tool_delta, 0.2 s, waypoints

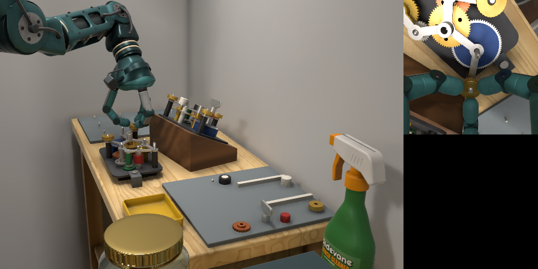R -151 314 976, 1 100 1, -64 0 76, 19, tips 0 -18 136, 15 9 137, -15 9 137. Base. Camera 379, 0 32 95, 100 -1 0

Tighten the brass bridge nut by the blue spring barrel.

R500500498500500501503t500497500i502501500m498501500 B500500500
